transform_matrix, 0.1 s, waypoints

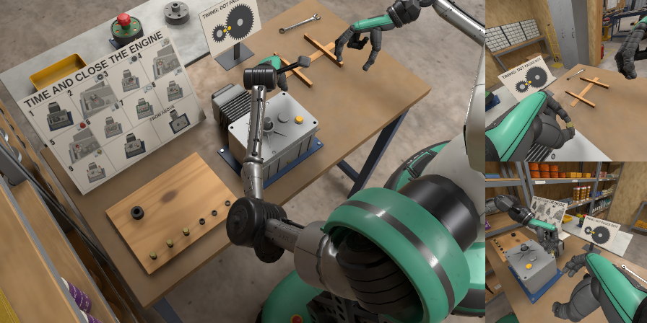R 427 -250 1107, -25 52 -82, 91 42 -1, 57, tips 15 11 124, 24 82 125, 6 83 126, -10 40 66, -22 39 59. L 520 -95 1047, -16 -39 -91, -87 49 -6, 2, tips 15 -34 125, 16 -58 126, 7 -45 62, -10 -43 56, -22 -42 51. Base. Camera 5 471 1926, 39 -32 -87, -63 -78 0
right matrix: -0.338 0.908 -0.248 0.427 0.743 0.419 0.521 -0.250 0.577 -0.008 -0.817 1.107; gripper: 0.057; thumb: 0.015 0.011 0.124; index: 0.024 0.082 0.125; middle: 0.006 0.083 0.126; ring: -0.010 0.040 0.066; little: -0.022 0.039 0.059
left matrix: -0.470 -0.869 -0.156 0.520 -0.781 0.492 -0.385 -0.095 0.412 -0.059 -0.909 1.047; gripper: 0.002; thumb: 0.015 -0.034 0.125; index: 0.016 -0.058 0.126; middle: 0.007 -0.045 0.062; ring: -0.010 -0.043 0.056; little: -0.022 -0.042 0.051
base: 0.000 0.000 0.000

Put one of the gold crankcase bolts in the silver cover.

right matrix: -0.347 0.903 -0.253 0.427 0.745 0.429 0.510 -0.249 0.569 -0.012 -0.822 1.107; thumb: 0.015 0.011 0.125; ring: -0.010 0.040 0.065; little: -0.021 0.040 0.059
left matrix: -0.465 -0.866 -0.186 0.519 -0.782 0.500 -0.373 -0.094 0.416 -0.028 -0.909 1.041; gripper: 0.000; thumb: 0.016 -0.046 0.121; index: 0.018 -0.047 0.122; ring: -0.011 -0.043 0.055; little: -0.021 -0.041 0.051
base: 0.000 0.000 0.001
